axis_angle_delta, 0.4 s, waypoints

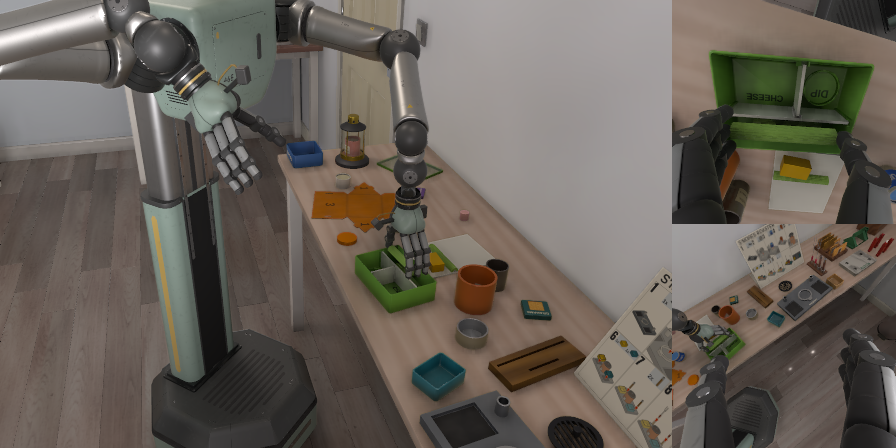R 462 -378 495, 65 20 -73, 24 -97 -5, 126, tips 0 -75 145, 23 74 147, 0 74 147, -23 74 147. L 556 48 89, 0 0 -100, -82 57 0, 120, tips 0 70 145, 23 -65 147, 0 -68 146, -23 -65 147. Base. Camera 1017 -1110 903, -42 75 -51, 87 50 1

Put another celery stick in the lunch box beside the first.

right position: 0.0 0.0 0.0; rotation: 0.26 0.96 0.07 0.1
left position: 0.2 0.5 -3.2; rotation: -0.28 0.09 -0.96 0.2; gripper: 10.5; thumb: 0.0 -0.4 0.1; index: 0.0 0.0 0.0; middle: 0.0 0.5 0.2; ring: 0.0 0.0 0.0
base: 0.0 0.0 0.0
